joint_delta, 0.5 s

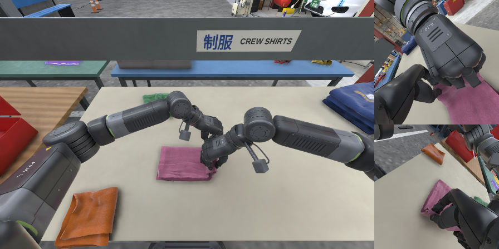R joints 71 50 -78 124 86 -62 -20, 333 -90 878, 0 -6 -100, 0 100 -6, 3, tips 16 34 125, 22 52 126, 6 53 126, -13 48 122, -28 49 109. L joints 71 18 -76 92 85 -58 -24, 429 -97 878, 0 -10 -100, 0 100 -10, 2, tips 14 -39 124, 21 -55 126, 7 -56 128, -12 -47 122, -28 -49 110. Torso joints 269. Base. Head 0 45. Camera 103 -2 1356, 66 0 -75, 0 -100 0

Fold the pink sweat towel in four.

R558380491479471423620497t506546473i496472485m499485492r500500500l500501500 L467599558565565513434498t507457474i498527486m498518490r500500500l500500500 B500500500
